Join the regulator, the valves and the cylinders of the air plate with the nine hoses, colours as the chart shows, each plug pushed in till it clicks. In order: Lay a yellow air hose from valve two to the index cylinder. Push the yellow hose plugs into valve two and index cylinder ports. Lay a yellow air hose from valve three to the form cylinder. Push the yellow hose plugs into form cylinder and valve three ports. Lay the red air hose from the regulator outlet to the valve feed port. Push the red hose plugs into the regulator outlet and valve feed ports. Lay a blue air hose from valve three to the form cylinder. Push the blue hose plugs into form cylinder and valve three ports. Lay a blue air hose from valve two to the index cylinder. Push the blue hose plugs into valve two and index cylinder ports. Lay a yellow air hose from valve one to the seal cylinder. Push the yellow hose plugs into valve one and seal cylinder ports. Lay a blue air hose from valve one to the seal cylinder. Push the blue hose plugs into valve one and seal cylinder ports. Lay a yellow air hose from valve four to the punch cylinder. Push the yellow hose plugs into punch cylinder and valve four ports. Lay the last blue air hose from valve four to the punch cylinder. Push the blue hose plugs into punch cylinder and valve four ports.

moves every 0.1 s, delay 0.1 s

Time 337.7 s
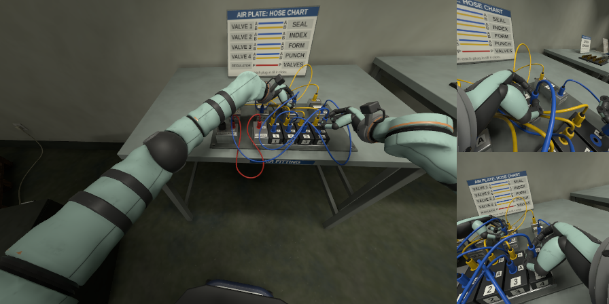C549 R568574340435558549559498581003t514527590i516548591m506538552e625569241 L556575365577558474466504406003t514473590i515452592m506462553e464560300 E509533

R497503500498500503500 L497504498497500498500
R498503499 L498503498
R499503499 L498503498
R499504499 L498503498
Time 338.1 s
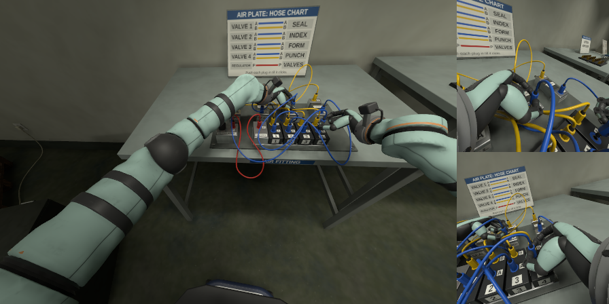C549 R567576340433557548559503581003t514528590i516548591m506538552e624570241 L555577365578556472466501406003t514473590i515452592m506462553e464561299 E509533

R499504499 L498503498
R499503499 L498504497
R499502499 Lt501492497i502509496
Lt501491496i502510495
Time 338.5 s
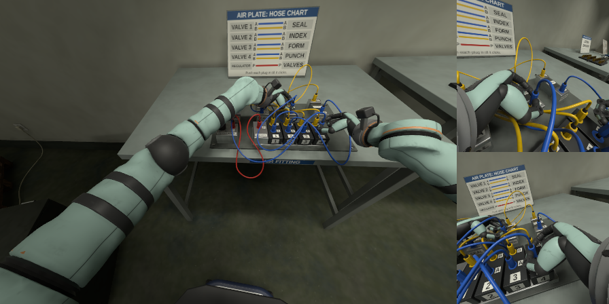C549 R567578340433557548559502581003t515528590i516548591m506538552e624572241 L555579365578556472466501406003t515473590i515452592m506462553e465562300 E509533

R499500500t501507497i501494497 Lt501489496i502511494
Rt501508496i501492496 L499502499t501488495i502512493
Rt501509496i501491495 Lt501487494i502514492
Rt501510495i502490494 Lt500487493i502514491
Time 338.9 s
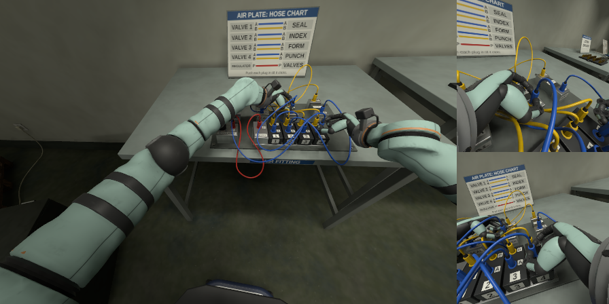C549 R567578340433557548559502581003t515528590i515549591m506538552e624572241 L555579366578556472466501406002t516472590i516452592m506462553e465562300 E509533

Rt501511495i502489493
Rt501512495i502488493
Rt501512495i500488493
hold
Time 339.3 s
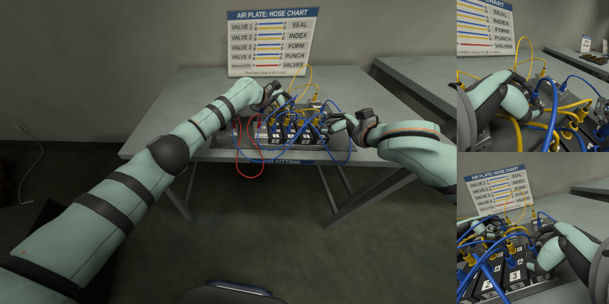C549 R567579340433557548559503581001t515528589i520547591m506538552e624572241 L555579366578556472466501406002t516472590i516452592m506462553e465562300 E509533

L499501498
R499501501 L499499498
R499504501 L498497498
R499505501 L499495498
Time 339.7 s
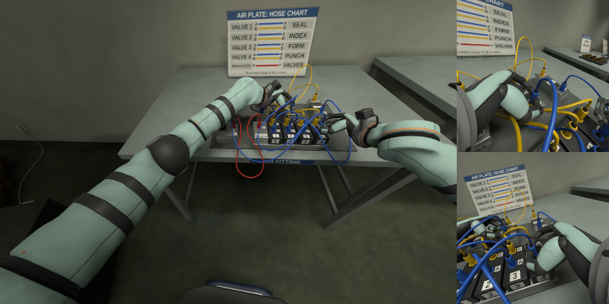C549 R567579340433557548559503581001t515528589i519547591m506538552e624572241 L555579365578556472466501406002t516472590i516452592m506462553e465562300 E509533

R500505501 L499494499t501489495i502512493
R500505501 Lt501493497i501509495
Lt501494498i501507496
hold
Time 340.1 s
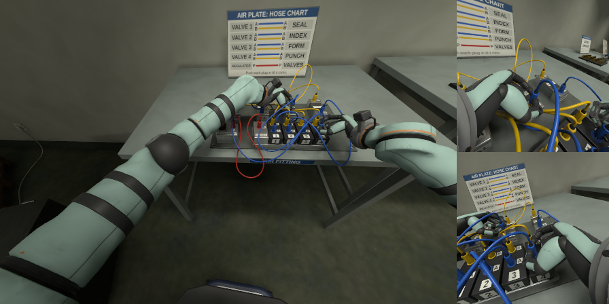C549 R567580341433557548559503581001t516528589i519547591m506538552e624573241 L555577366578556472466501406002t515472590i515452592m506462553e465561300 E509533

hold
Rt501513495i499488493
hold
hold
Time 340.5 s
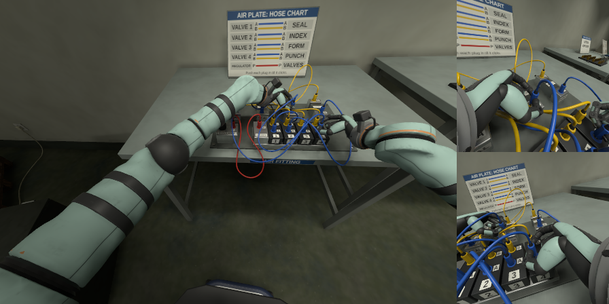C549 R567580341433557548559503581001t516529589i518547591m506538552e624573241 L555577366578556472466501406002t515472590i515452592m506462553e465561300 E509533

hold
hold
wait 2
L500499499498500497500
L501500499496500494500
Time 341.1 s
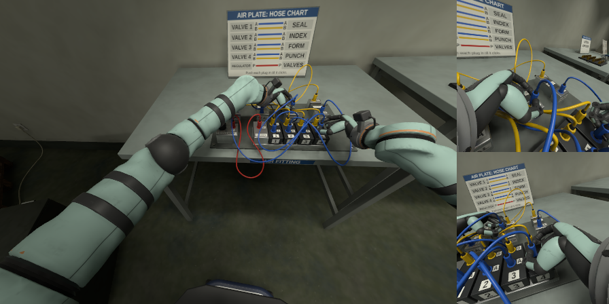C549 R567580341433557548559502581001t516529589i517548591m506538552e624573241 L555577365578556472466501406002t515472590i515452592m506462553e465561300 E509533

L500502499
L499504499
L499504499
L499504498
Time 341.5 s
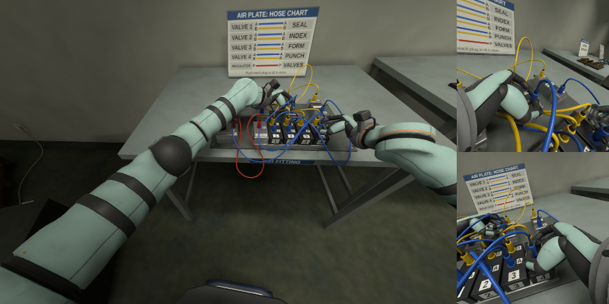C549 R567580341433557548559502581001t516529589i517548591m506538552e624573241 L556578366581551470466499406003t515472590i515452592m506462553e467562299 E509533

Lt501492497i502509496
Lt500491496i502510494
L498501499t500489495i502511493
Lt500488495i502512493
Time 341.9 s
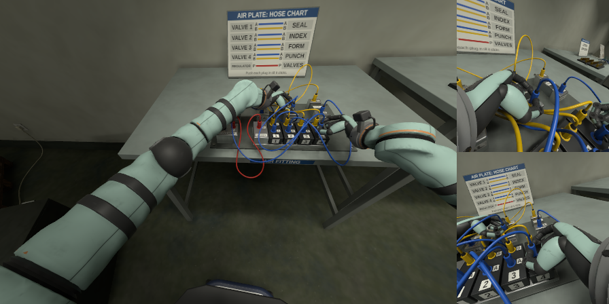C549 R567580341433557548559502581001t516529589i517548591m506538552e624573241 L556579366581551470466499406002t515472590i516452592m506462553e467563299 E509533

Lt501487494i502513492
Lt501486493i501514491
hold
hold
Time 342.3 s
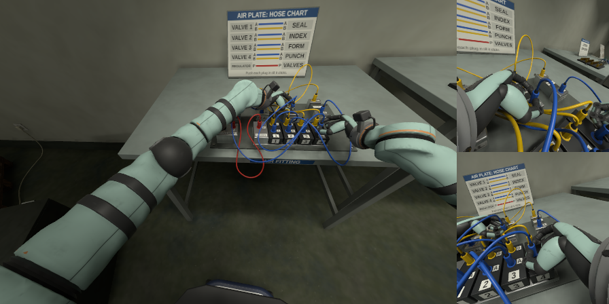C549 R567580341433557548559502581001t516529589i517548591m506538552e624573241 L556579366581551470466499406002t515472590i516453592m506462553e467563299 E509533

L499503499
L499505499
L499507499
L499507499
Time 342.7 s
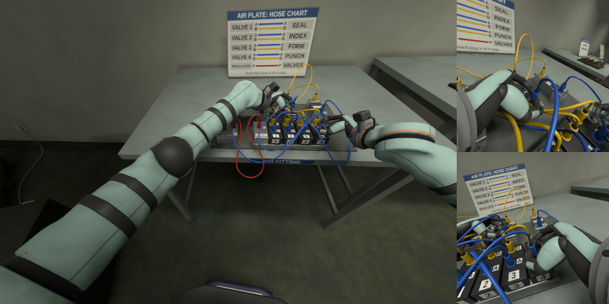C549 R567580341433557548559502581001t516529589i517548591m506538552e624573242 L556580366581551470466499406002t516472590i516453592m506462553e468563299 E509533

L499505499
hold
Rt501511495i501487491
hold
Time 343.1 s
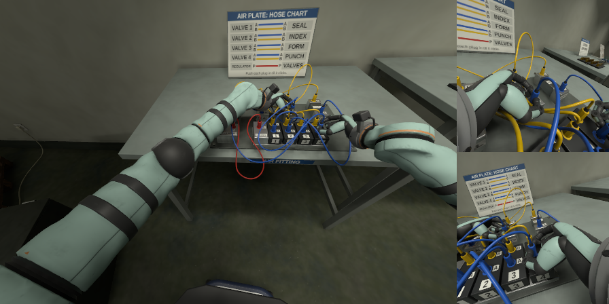C549 R567580341433557548559502581001t516529589i517548591m506538552e624573242 L556581366581551470466499406002t516472589i516453592m506462553e468563299 E509533

hold
R499500500t500506498i500493496 L499502500t500488495i502512493m500500501
R499499500t500500501i501500500 L499501500t499493497i500505496m500501504
R499499500t500499500i500501500 L498501499t498500500i499497499m500501507
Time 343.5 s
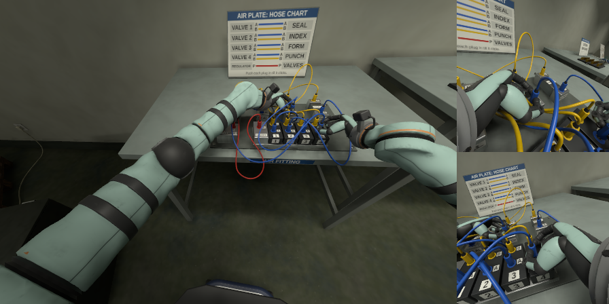C549 R567580341433557548559502581002t516529589i516548591m506538552e624573242 L557581366581551470466499406002t516472590i515453592m506462553e468563299 E509533

R499499500t500499500i501501500 L498500499t498502501i499494500m500499506
R499496500t500498500i500502500 L498497499500500501500t498502501i499494500m500500506
R499492500 L498492498501500503500i499496501m500501503
R499490499 L498489498502501504500i500499500m500501502
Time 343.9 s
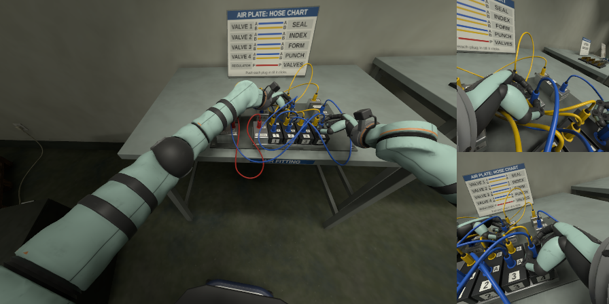C549 R567579341433557548559503581005t516526590i517551592m506538552e624572241 L556580366580552471466499406007t515475590i515447591m506463561e468563298 E509533

R499490498 L498487497502501505500t499500500
R499491498 L498488497501500504500
R498493499i500502500m500499504 L498491497501500503500
R498496499t499500501i499502500m500500505 L498494497501500502500
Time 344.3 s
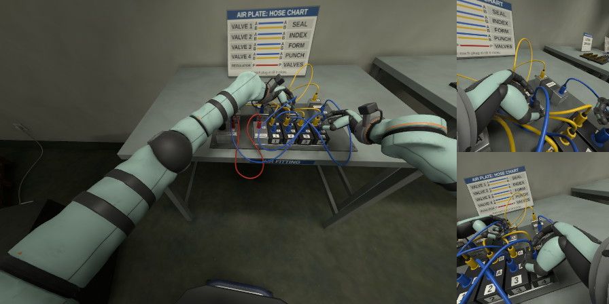C549 R567576340433557548559502580006t516525590i517551592m506538553e624570241 L556576366576558471466499406008t514475591i515446591m506464562e467559299 E509533

Rm500500505 Lt501499500
Ri499501500m500500505
R499498499i499500500m500500504
Rm500499504
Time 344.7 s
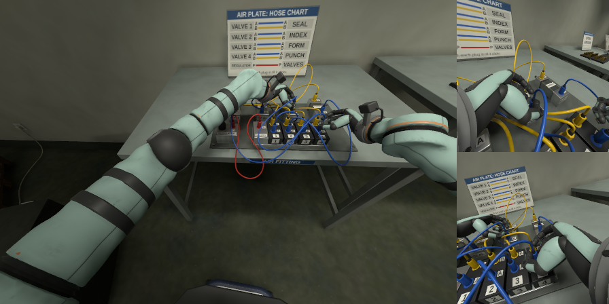C549 R567575340433557548559503581007t515525591i516553592m506537559e624570241 L556576366576559472466499406007t514474591i515446591m506464562e467558299 E509533

hold
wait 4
L498499496
hold
hold
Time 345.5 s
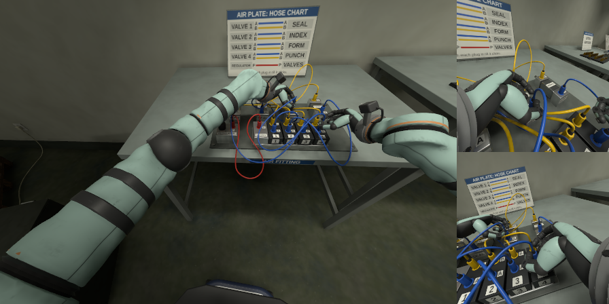C549 R567575340433557548559503581007t515525591i515553592m506536562e624570242 L556576365576559472466499406007t515474591i515446591m506464562e467558299 E509533

hold
R500500499t500504500i501495500 L497497497t500496500i500505500
R501500498 L496496497
Ri500495500 Li501505500
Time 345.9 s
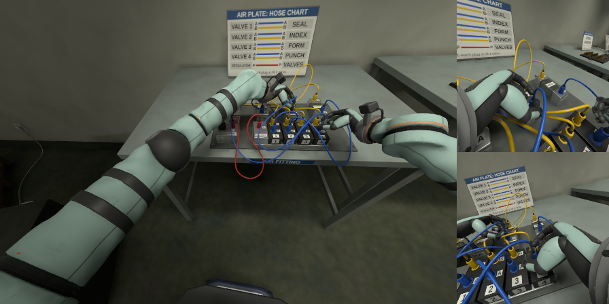C549 R567575340433557548559503581004t515527591i515551592m506536562e624570241 L556576365576559472466499406004t515473591i515449592m506464562e466558299 E509533

Rt500503500i500495500 Lt500498500i501505500
R499499499i500495500 Lt500498500i501505500
Rt500503500i501495500 Lt500497500i500505500
Rt500500499i501498499 Lt500501500i500501500
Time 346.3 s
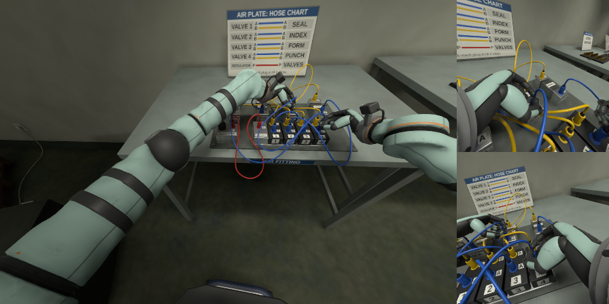C549 R567575340433557548559503581000t515530591i516546592m506536562e624570241 L555575365576559472466499406000t515470591i516454592m506464562e466559300 E509533

Rt500504498i501495497m500500499 L498499497t500497498i500503498
R499500499t500507496i501493495m500500497 L498500497t501494496i501506496m500500498
R499502498t500508496i501492495 L497501497t501492496i502508496m500500497
R499504498m500500497 L497503497t501491496i502508496
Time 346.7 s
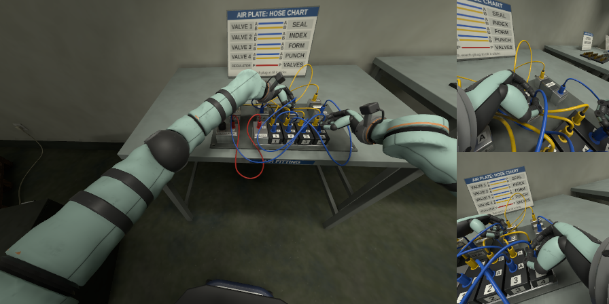C549 R568576340433557548559502581000t515530590i516544592m506536560e624570241 L555575365576559472466499406000t515470590i516455592m506464561e466559300 E509533

R499506500t500508497m500500497 L498506499m500500497
R499507502 L499507500
R499509502m500500497 L500509500i496506497m500500497
R499511503 L500511501i496505497
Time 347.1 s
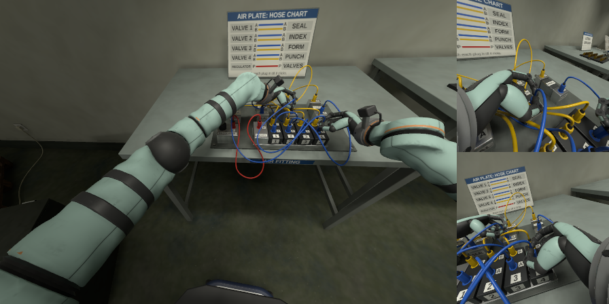C549 R568577341433556548559502581000t516531589i518544591m506536557e625571242 L555577366576559472466500406000t517469590i521457591m506463558e466560301 E509533

R500513504 L500513503t499493497i498507497m500500497
R500515504m500500498 L500516504i501508496
R500515505 L500516503m500500498
L500511502
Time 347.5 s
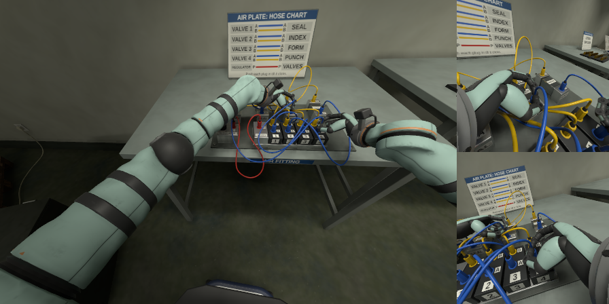C549 R568579342433556548559502581000t517531589i518544590m506536555e624573243 L556579367576559472466500406000t519468589i522456591m506463554e469560301 E509533

Rm500501499
L501510503m500499499
hold
hold
